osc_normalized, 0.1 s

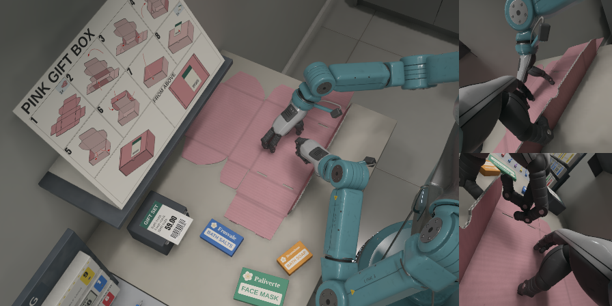R 537 -8 17, 1 0 -100, 51 86 0, 79, tips 12 1 125, 21 93 125, 3 98 125. L 441 48 60, 18 -9 -98, -90 39 -20, 29, tips 21 -16 107, 16 -77 107, 6 -44 74. Base. Camera 218 701 1377, 28 -39 -88, -87 -49 -7

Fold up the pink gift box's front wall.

[0.000, 0.000, 0.000, 0.000, 0.000, 0.000, -0.35, 0.000, 0.000, 0.000, 0.000, -0.008, -0.001, 0.002, -0.007, 0.000, 0.076, 0.037, -0.019, 0.000, 0.005, -0.011, 0.48, -0.014, -0.002, -0.003, 0.000, 0.000, 0.000, 0.000, 0.000, 0.000, 0.000, 0.000, 0.000]
